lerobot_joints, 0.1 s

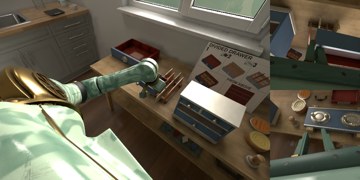R joints 6 55 1 100 -124 61 -40, 510 -414 210, 66 32 -68, 44 -90 0, 32. L joints 24 43 -24 112 64 -99 63, 499 306 174, 47 -1 -88, 0 100 -1, 4. Torso joints 372. Base. Head 47 48. Camera 108 59 667, 45 49 -74, 73 -68 0
{"right_j1.pos": 6.0, "right_j2.pos": 55.1, "right_j3.pos": 0.6, "right_j4.pos": 99.9, "right_j5.pos": -123.8, "right_j6.pos": 61.2, "right_j7.pos": -39.9, "right_grip.pos": 29, "left_j1.pos": 23.8, "left_j2.pos": 42.8, "left_j3.pos": -24.3, "left_j4.pos": 111.9, "left_j5.pos": 63.5, "left_j6.pos": -98.8, "left_j7.pos": 63.1, "left_grip.pos": 4, "t1.pos": 372.4, "forward.pos": 0.0, "left.pos": 0.0, "turn_left.pos": 0.0, "pan.pos": 47.2, "tilt.pos": 48.1}

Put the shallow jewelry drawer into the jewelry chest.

{"right_j1.pos": 6.2, "right_j2.pos": 55.0, "right_j3.pos": 0.4, "right_j4.pos": 100.0, "right_j5.pos": -124.0, "right_j6.pos": 61.3, "right_j7.pos": -39.7, "right_grip.pos": 29, "left_j1.pos": 23.9, "left_j2.pos": 42.8, "left_j3.pos": -24.4, "left_j4.pos": 111.8, "left_j5.pos": 63.3, "left_j6.pos": -98.8, "left_j7.pos": 63.0, "left_grip.pos": 0, "t1.pos": 372.5, "forward.pos": -16.4, "left.pos": -32.4, "turn_left.pos": 2.5, "pan.pos": 47.1, "tilt.pos": 48.1}
